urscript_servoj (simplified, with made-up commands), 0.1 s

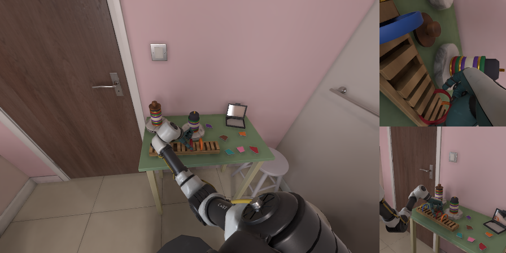R joints 27 11 81 -35 -91 13, 480 -442 58, -43 -45 -78, 80 -59 -10, 48, tips 15 3 125, 15 89 126, 6 44 74, -10 40 66, -21 39 59. Torso joints 302. Head -41 38. Camera 91 -61 650, 55 -52 -66, -66 -75 4
servoj([0.4733, 0.1869, 1.4123, -0.6153, -1.5834, 0.2332])
rq_move(127)
set_thumb([0.015, 0.003, 0.125])
set_index([0.015, 0.089, 0.126])
set_middle([0.006, 0.044, 0.074])
set_ring([-0.010, 0.040, 0.066])
set_little([-0.021, 0.039, 0.059])
set_torso([0.302])
set_head([-0.7217, 0.6616])

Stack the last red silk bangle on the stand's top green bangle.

servoj([0.4694, 0.1862, 1.4103, -0.6152, -1.5778, 0.2376])
rq_move(115)
set_thumb([0.015, 0.000, 0.125])
set_index([0.015, 0.093, 0.126])
set_ring([-0.010, 0.041, 0.066])
set_little([-0.021, 0.039, 0.060])
